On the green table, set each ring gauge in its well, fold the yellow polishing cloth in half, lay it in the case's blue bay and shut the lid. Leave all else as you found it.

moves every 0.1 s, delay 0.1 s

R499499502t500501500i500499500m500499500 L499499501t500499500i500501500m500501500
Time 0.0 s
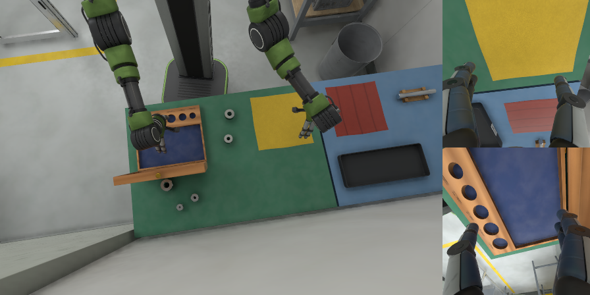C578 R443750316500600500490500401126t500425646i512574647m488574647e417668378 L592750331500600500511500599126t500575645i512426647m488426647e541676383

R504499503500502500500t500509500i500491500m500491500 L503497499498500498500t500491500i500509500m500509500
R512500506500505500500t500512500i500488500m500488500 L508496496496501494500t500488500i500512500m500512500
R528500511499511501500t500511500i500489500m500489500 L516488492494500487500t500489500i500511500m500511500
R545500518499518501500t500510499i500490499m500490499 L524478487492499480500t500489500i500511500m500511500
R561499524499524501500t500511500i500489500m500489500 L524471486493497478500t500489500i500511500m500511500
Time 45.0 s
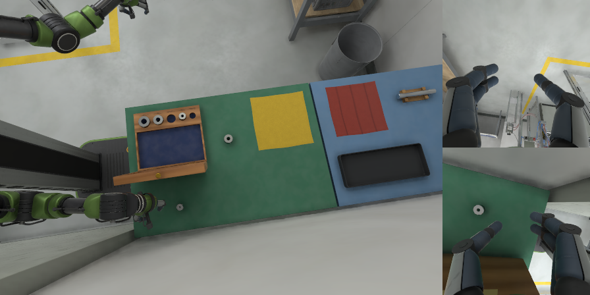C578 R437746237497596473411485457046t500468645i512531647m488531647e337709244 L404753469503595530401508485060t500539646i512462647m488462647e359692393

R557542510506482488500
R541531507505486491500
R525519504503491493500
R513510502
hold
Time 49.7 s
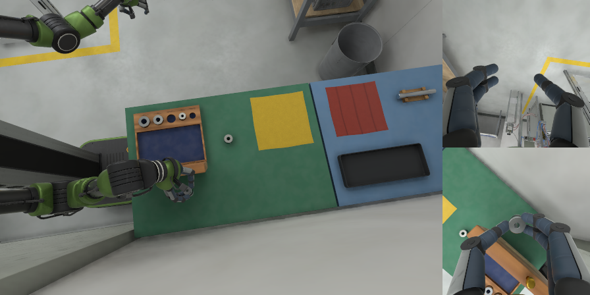C578 R475695259534587465442490419018t500482644i512517646m488517647e376699251 L404753468503595530401507485060t500539646i512462647m488462647e359692393

R487490585507492514500
R480503583506491513500
R474517580504490511500
R471529576504489509500
R470542570504488507500
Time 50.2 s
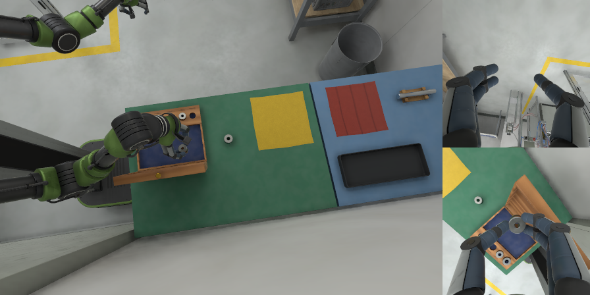C578 R470695293521594475454487412018t500482644i512517646m488517647e385691264 L404753469503595530401507485060t500539646i512462647m488462647e359692393

R470552564504488505500
R472561558504488503500
R475567553504488501500
R481572548504488500500
R487575546505489499500
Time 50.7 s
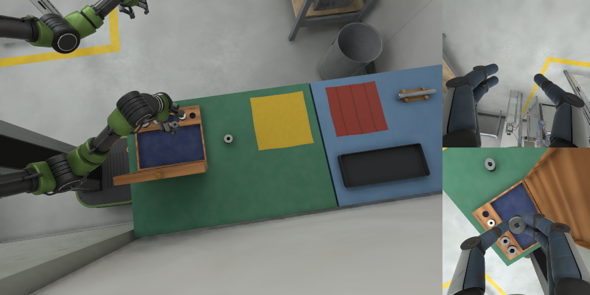C578 R459717318519596482469488405018t500482644i512517646m488517647e376695270 L404753469503595530401508485060t500539646i512462647m488462647e359692393

R496576544506491498500
R505574543506493497500
R515567540506496497500
R524558538506498497500
R527548531506500498500
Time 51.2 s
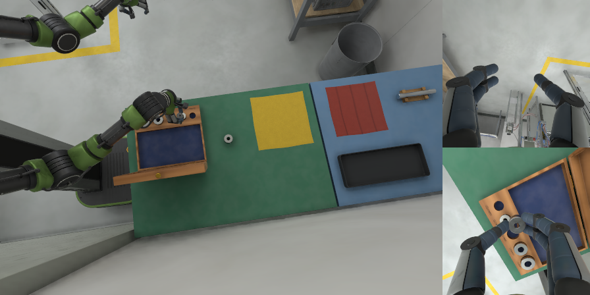C578 R460746336522597490479495402018t500482644i512517646m488517647e373696273 L404753469503595530401508485060t500539646i512462647m488462647e359692393

R526539524
R519531515
R512524507
R506516502502501499500
R502509499
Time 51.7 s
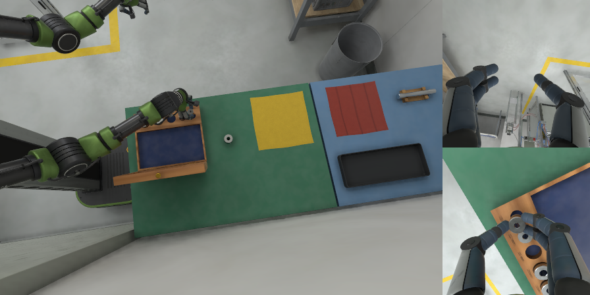C578 R468761345523597494479499402018t500482644i512517646m488517647e383687280 L404753469503595530401507485060t500539646i512462647m488462647e359692393

hold
hold
hold
hold
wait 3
R499498498
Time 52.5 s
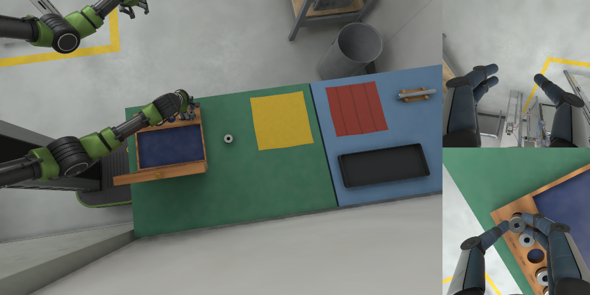C578 R469763345524597495478500402018t500482644i512517646m488517647e384686281 L404753469503595530401508485060t500539646i512462647m488462647e359692393

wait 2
R499499498
hold
R499500497
R499502497
R499505497
R499508498
R499508498
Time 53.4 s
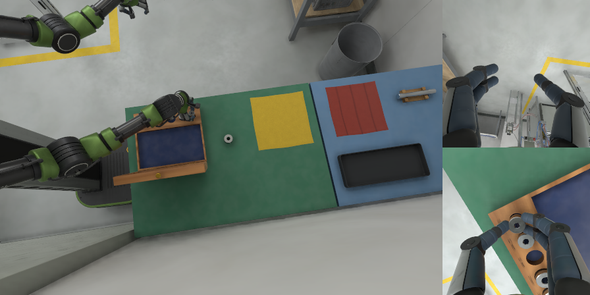C578 R469764344524597495478500402018t500482644i512517646m488517647e384686281 L404753469503595530401508485060t500539646i512462647m488462647e359692393

R499508499
hold
R498502499
hold
hold
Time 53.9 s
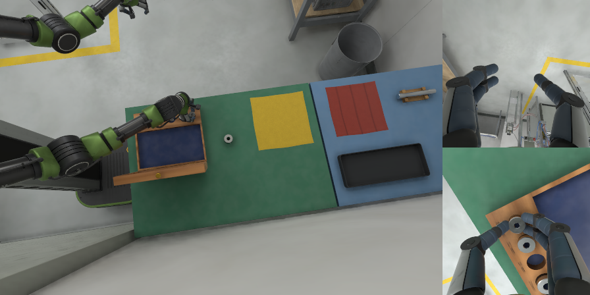C578 R469767344523597495478500402018t500482644i512517646m488517647e385685281 L404753469503595530401508485060t500539646i512462647m488462647e359692393

R499499498t500508497i500492497m500492497
R499500498t500501500i500499500m500499500
Rt500499500i500502500m500502500
R499500499t500498500i500503500m500503500
R499497499t500497500i500504500m500504500
R499493499t500495500i500506500m500506500
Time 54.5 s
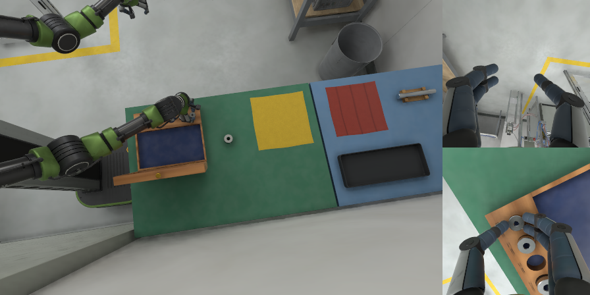C578 R469767344524597495478500402023t500479645i512519647m488519647e385685281 L404753469503595530401508485060t500539646i512462647m488462647e359692393

R500484498m500504500
R503474497500501500500t500498501i500503500
R512461494501505502500
R523451491503509503500
R536441487504513505500
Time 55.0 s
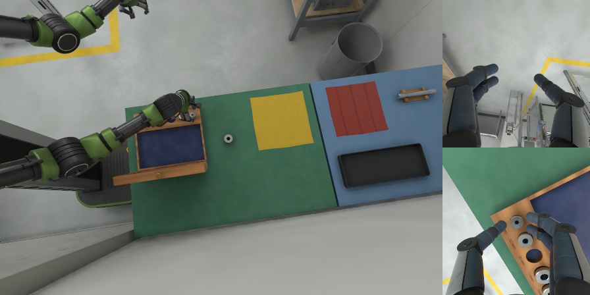C578 R471759343523597495476500403032t500475646i512524647m488524647e384686280 L404753469503595530401508485060t500539646i512462647m488462647e359692393

R544436484505517506500
R550432481506519507500
R551432480506520507500
R549433480507520506500
R546436481506519505500
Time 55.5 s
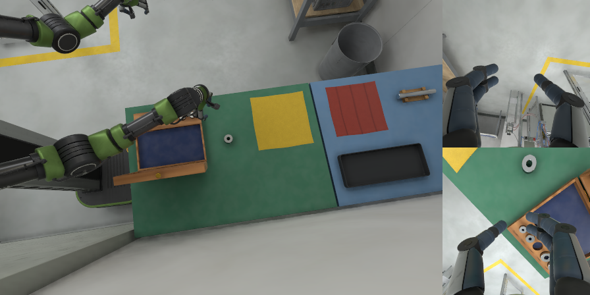C578 R489734337514599498454505411032t500475646i512524647m488524647e396676280 L404753469503595530401508485060t500539646i512462647m488462647e359692393

R536447483505515504500
R526461487504511503500
R515476491
hold
hold
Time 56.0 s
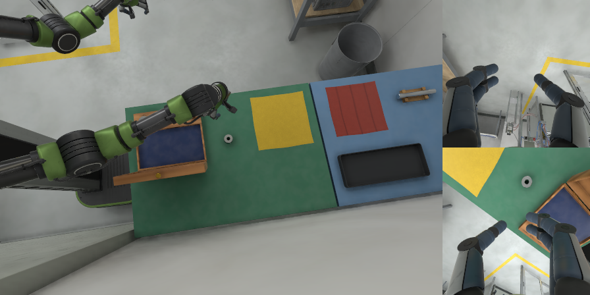C578 R502717332509600502439507421032t500475646i512524647m488524647e407662280 L404753469503595530401508485060t500539646i512462647m488462647e359692393

hold
hold
R498499499
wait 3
R497499499
hold
hold
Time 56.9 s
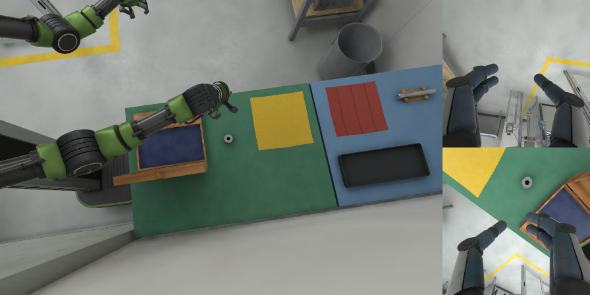C578 R502717332509600502439507421032t500475646i512524647m488524647e408661280 L404753469503595530401508485060t500539646i512462647m488462647e359692393

hold
hold
B500503498
B500507494
B499512489
B499517484
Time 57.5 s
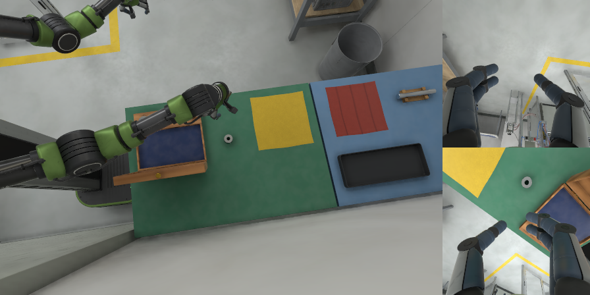C578 R502717332509600502438507422032t500475646i512524647m488524647e407661280 L405753469503595530401508486060t500539646i512462647m488462647e359692394

R498499500 B499522480
B499527476
B499531472
B499535468
B499539465
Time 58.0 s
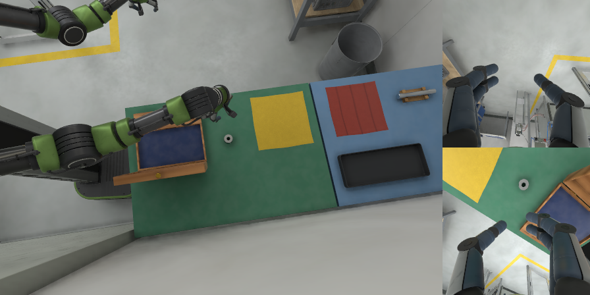C578 R502717329509600501432507427032t500475646i512524647m488524647e404661285 L417753473506595529400508494060t500539646i512462647m488462647e365692402

B499544461
B500547457
B500550454
B499553452
B499556450
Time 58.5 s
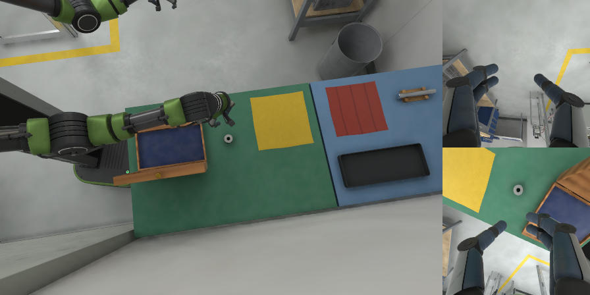C578 R503717323509600500422507438032t500475646i512524647m488524647e399661294 L440753478510595528401508509060t500539646i512462647m488462647e379692416

B500558448
B500560446
B500562444
B500563443
B500563442
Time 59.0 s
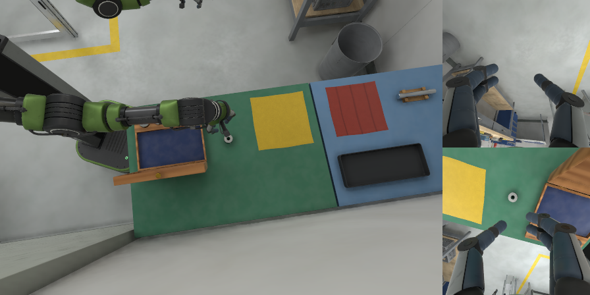C578 R502717315509600498411507455032t500475646i512524647m488524647e394661308 L472753480515595526405508529060t500539646i512462647m488462647e399692431

B499563442
B500564442
B500563443
B500562444
B499561445
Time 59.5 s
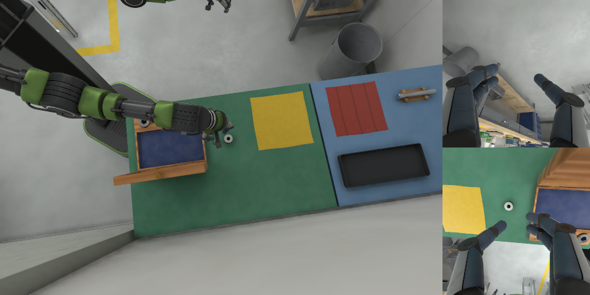C578 R499717307508600496403507475032t500475646i512524647m488524647e392661323 L505753474520595522413508549060t500539646i512462647m488462647e423692442

B500560446
B500557448
B499555450
B499552452
B499549455
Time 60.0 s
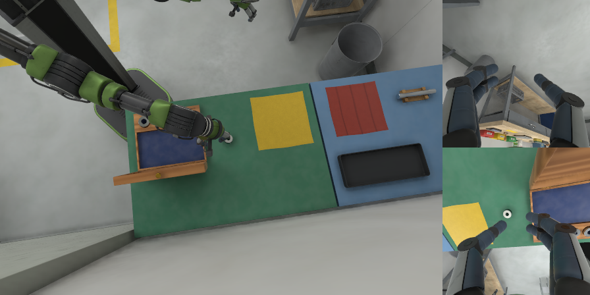C578 R495717300507600495400507495032t500475646i512524647m488524647e394661337 L535753463524596517425507565060t500539646i512462647m488462647e448692448

B499546459
B499543462
B500539465
B499534469
B499529473
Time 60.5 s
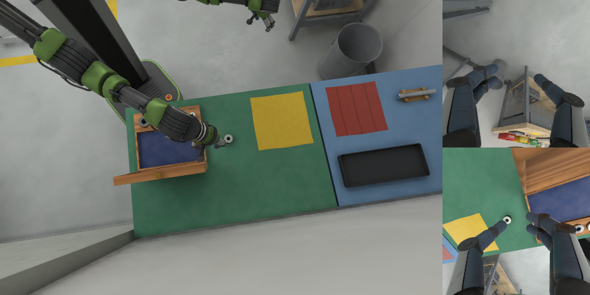C578 R491717295506600494401507510032t500475646i512524647m488524647e397661347 L555753451527596513436508576060t500539646i512462647m488462647e467692449

B499525477
B499521481
B499516486
B500510491
B500505495
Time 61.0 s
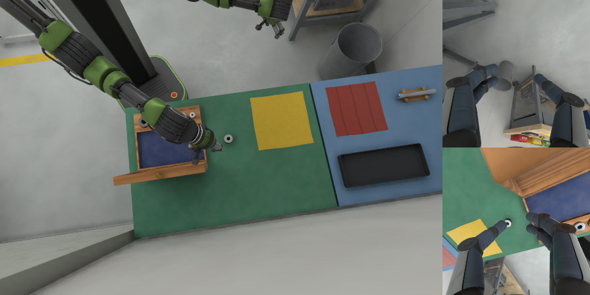C578 R489717293506600493402507518032t500475646i512524647m488524647e399662353 L565753443528595511442507581060t500539646i512462647m488462647e477692448

B501503498
B505507500
B510514500
B516522500
B521529500
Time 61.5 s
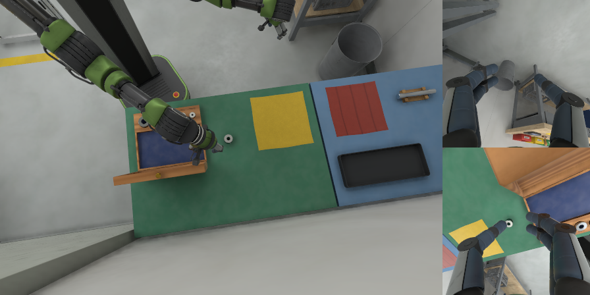C578 R491716292506600493402508519032t500475646i512524647m488524647e403661353 L569752441528595511443508582060t500539646i512462647m488462647e482692448

B525535500
B529541499
B533546499
B536549499
B538552499
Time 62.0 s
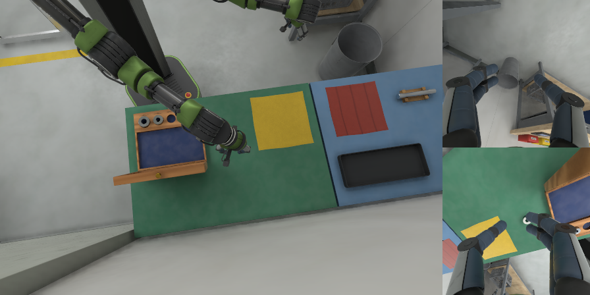C578 R516717291506600493402507519032t500475646i512524647m488524647e427661352 L594753440528595511443508582060t500539646i512462647m488462647e506692446

B540555499
B541557500
B541557500
B541555499
B539553499
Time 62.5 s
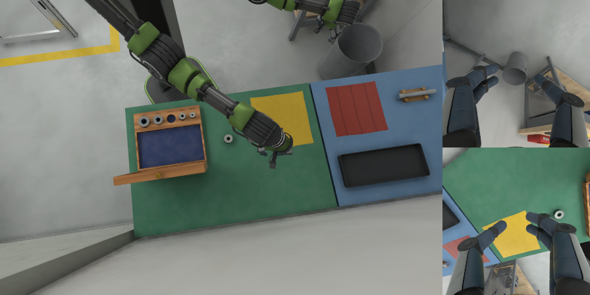C578 R553717289506600493402507520032t500475646i512524647m488524647e463661350 L631754438528595511443507582060t500539646i512462647m488462647e543692444

B537551500
B534548499
B531543499
B527537500
B523531500
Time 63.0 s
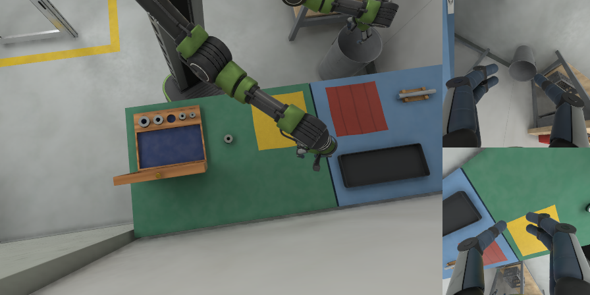C578 R585717287506600493402507520032t500475646i512524647m488524647e496662348 L664754435528596510443507582060t500539646i512462647m488462647e575692442

B518524500
B512517500
B507510500
hold
hold
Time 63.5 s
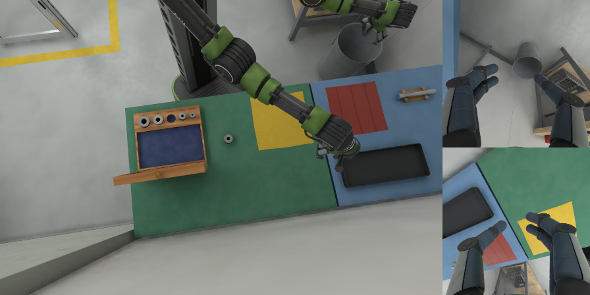C578 R600717286506600493402507520032t500475646i512524647m488524647e510662348 L679754434528596511443507582060t500539646i512462647m488462647e590693441

hold
hold
hold
R500500501 L493502494500505500500t500499500i500501500m500501500
L482503487501510500500
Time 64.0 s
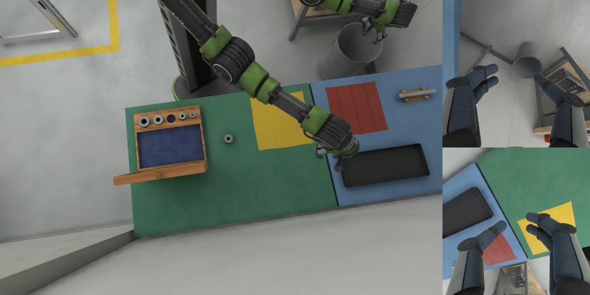C578 R599717286506600493402507520032t500475646i512524647m488524647e511661347 L678753434528595511443508582060t500539646i512462647m488462647e590692441

L465504474502519500500
L450505462504527500500
L438506452505532502500
L432507448505535503500
L429506446505535504500
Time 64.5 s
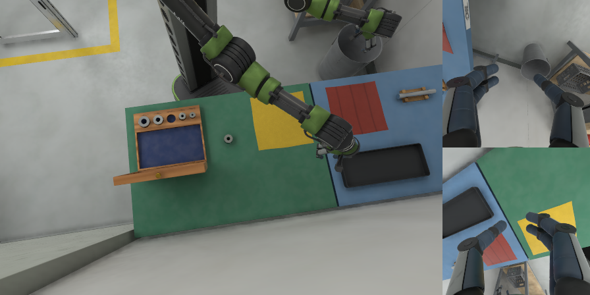C578 R600717286506600493402507520032t500475646i512524647m488524647e511662348 L665755424529595506466504594059t500538646i512463647m488463647e576700441

L428505446506535504500
L427503446506534505500
L426503446506533505500
L426502446506533506500
L426502446506533506500
